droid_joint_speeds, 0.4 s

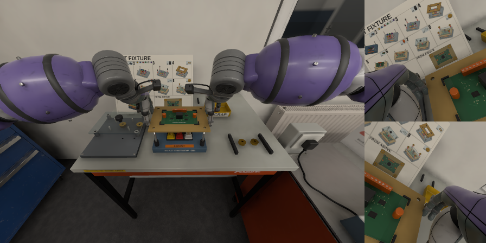R joints 138 37 -101 111 63 -81 84, 564 -103 123, -1 -5 -100, 99 -13 0, 56, tips 14 11 124, 24 82 126, 6 82 125, -10 40 66. L joints 121 46 -81 114 58 -85 78, 561 126 123, 0 -9 -100, -99 -16 2, 56, tips 14 -11 124, 24 -82 125, 6 -83 126, -10 -40 66. Torso joints 318. Base. Head 0 40. Camera 200 0 408, 76 0 -65, 0 -100 0

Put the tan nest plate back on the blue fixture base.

[0.00, 0.00, 0.00, 0.00, -0.01, 0.00, 0.00, 0.39, 0.005, 0.000, 0.000, -0.002, 0.000, -0.003, 0.000, 0.000, 0.000, 0.000, 0.000, 0.000, 0.00, 0.00, 0.00, 0.00, 0.00, 0.00, 0.00, 0.41, 0.004, 0.000, 0.000, 0.000, 0.000, 0.000, 0.000, 0.000, 0.000, 0.000, 0.000, 0.000, 0.000, 0.000, 0.000, 0.000, 0.00, 0.00]
